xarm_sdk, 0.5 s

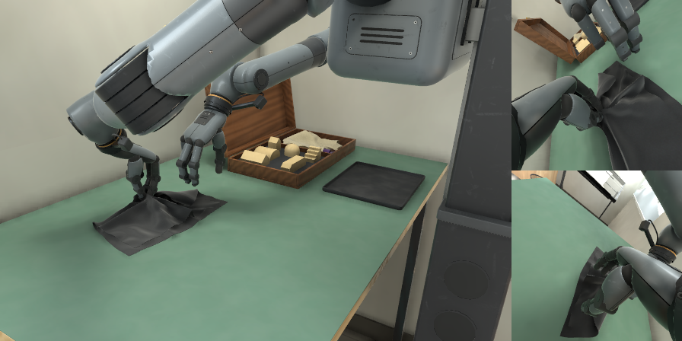R 430 21 883, -1 -2 -100, 11 99 -2, 69, tips 17 4 124, 27 89 124, 6 90 124, -13 40 66. L 549 92 829, -1 -1 -100, 3 100 -1, 0, tips 17 -42 122, 24 -57 124, 6 -54 123, -14 -43 57. Base. Camera -128 745 1224, 48 -81 -34, -85 -52 4
right.set_servo_cartesian([430.4, 21.0, 882.7, -179.0, -0.3, 174.0])
right.set_gripper_position(614)
right.move_thumb(16.7, 3.7, 123.6)
right.move_index(27.5, 89.4, 124.3)
right.move_middle(5.6, 89.6, 124.3)
right.move_ring(-13.1, 40.5, 66.3)
left.set_servo_cartesian([549.0, 92.4, 828.5, -179.5, -0.6, 178.5])
left.set_gripper_position(0)
left.move_thumb(17.4, -42.3, 122.1)
left.move_index(24.4, -57.0, 124.2)
left.move_middle(5.6, -54.0, 123.2)
left.move_ring(-13.5, -42.6, 56.7)
base.move(0.0, 0.0, 0.0)

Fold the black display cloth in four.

right.set_servo_cartesian([428.4, 58.2, 863.1, -179.2, -0.3, 176.5])
right.set_gripper_position(618)
right.move_thumb(16.8, 3.4, 123.6)
right.move_index(27.0, 89.7, 124.3)
right.move_middle(5.6, 89.8, 124.3)
right.move_ring(-13.4, 41.3, 65.9)
left.move_thumb(20.3, -65.4, 110.7)
left.move_index(23.4, -43.2, 118.4)
left.move_middle(5.6, -43.5, 117.2)
left.move_ring(-13.4, -42.6, 56.6)
